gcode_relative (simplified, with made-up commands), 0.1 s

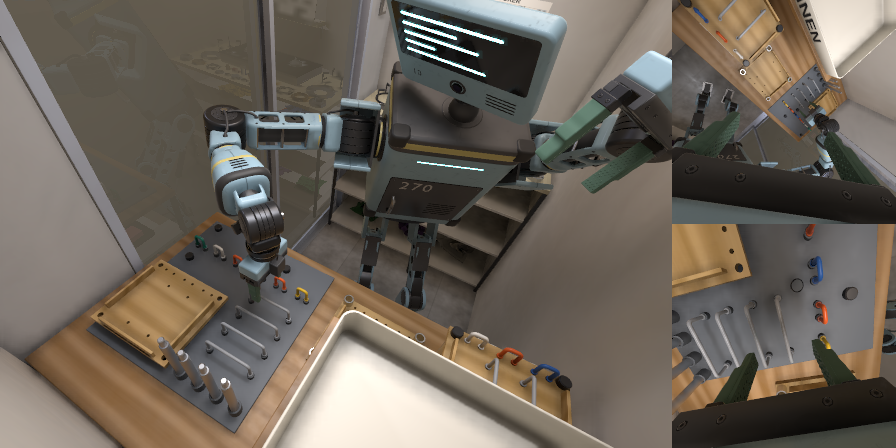R 426 -421 138, 1 0 -100, -92 40 -1, 71. L 498 10 582, 3 -43 -90, 23 -88 42, 110. Base. Camera 851 -291 780, -72 2 -70, -7 99 10

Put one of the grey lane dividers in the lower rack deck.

T1 G91 G1 X-0.2 Y0.2 Z-8.1 A-0.2 B0.2 C-0.1 S58.7
